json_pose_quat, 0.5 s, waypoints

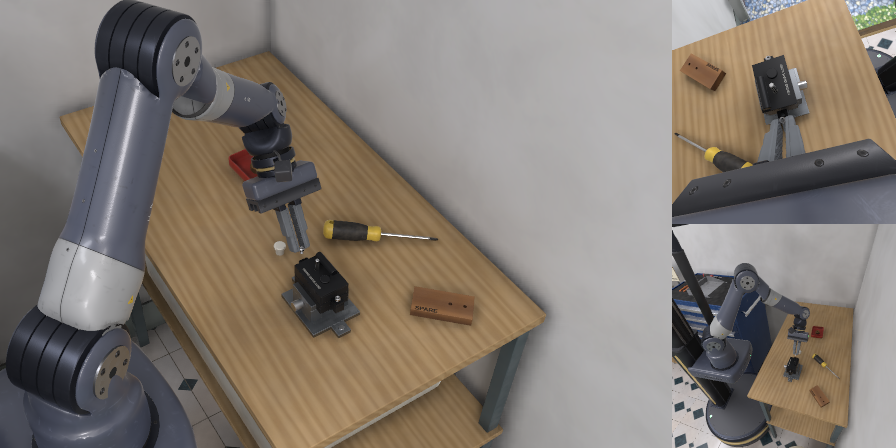R 467 101 88, -5 -53 -85, -100 9 1, 8. Base. Camera -57 -607 997, 46 54 -70, 78 -62 4
{"arm": {"position": [0.467, 0.101, 0.088], "rotation": [0.207, 0.650, -0.707, 0.183], "gripper": 0.008}, "base": [0.000, 0.000, 0.000]}

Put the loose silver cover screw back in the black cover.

{"arm": {"position": [0.467, 0.099, 0.082], "rotation": [0.207, 0.650, -0.707, 0.184], "gripper": 0.006}}
